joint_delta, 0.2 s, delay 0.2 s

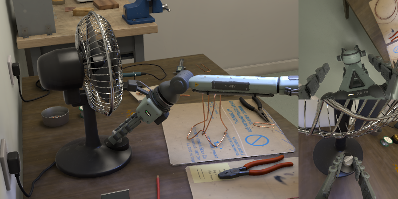R joints 90 14 93 86 96 39 172, 348 -840 810, -8 -74 -67, -99 11 0, 31. L joints 148 17 -105 87 -36 98 -114, 408 0 1100, 0 0 -100, 0 -100 0, 116. Torso joints 236. Camera 1388 -554 1382, -90 -17 -40, -16 99 -5

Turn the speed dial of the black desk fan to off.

R527508521541629502290469
